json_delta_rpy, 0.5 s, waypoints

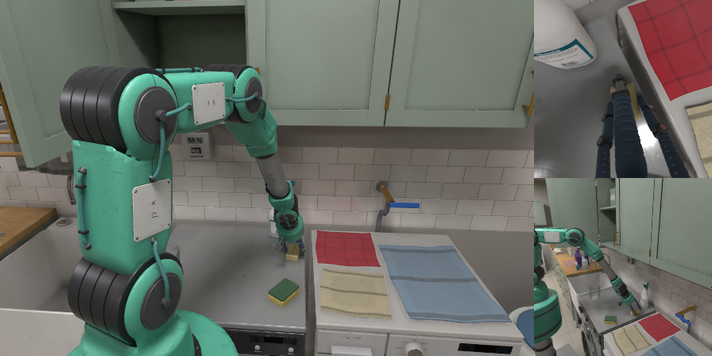R 696 -400 31, 46 -20 -87, 5 -97 25, 59. Camera -417 -177 802, 92 -9 -38, -11 -99 -1

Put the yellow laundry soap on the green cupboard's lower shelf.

{"arm": {"position": {"x": -72.9, "y": 44.8, "z": 157.6}, "rotation": {"roll": 0.3, "pitch": -0.1, "yaw": 1.9}, "grip": 0.42}}
